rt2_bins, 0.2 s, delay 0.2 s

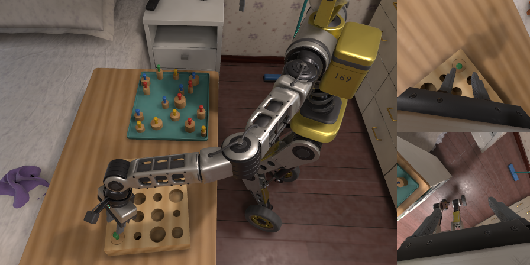R 379 -270 250, 0 0 -100, 0 -100 0, 110. L 356 733 109, 10 30 -95, 94 -33 0, 36. Base. Camera 13 878 923, 28 -53 -80, -89 -46 -1

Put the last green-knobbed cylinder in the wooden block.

0 128 128 128 128 128 128 0 143 92 130 127 127 112 171 128 128 128
